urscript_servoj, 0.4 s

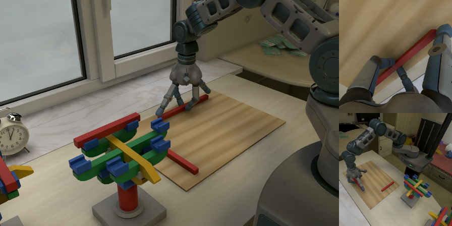R joints 48 -46 56 75 0 49 -3, 647 -145 27, 0 0 -100, 100 0 0, 13, tips 0 -15 158, 121 0 141, 0 17 158, -121 0 141. Torso joints 590. Base. Camera -33 565 568, 63 -59 -51, -68 -73 1
servoj([0.8419, -0.7957, 0.9733, 1.3138, -0.0029, 0.8556, -0.0448])
rq_move(235)
set_thumb([0.000, -0.015, 0.158])
set_index([0.121, 0.000, 0.141])
set_middle([0.000, 0.017, 0.158])
set_ring([-0.121, 0.000, 0.141])
set_torso([0.590])
set_base([0.000, 0.000, 0.0000])

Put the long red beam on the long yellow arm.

servoj([0.8933, -0.9362, 0.8083, 1.4384, -0.0043, 0.8941, 0.0380])
rq_move(255)
set_thumb([0.000, -0.012, 0.157])
set_index([0.120, 0.000, 0.142])
set_middle([0.000, 0.012, 0.156])
set_ring([-0.120, 0.000, 0.142])
set_base([0.000, 0.000, -0.0002])
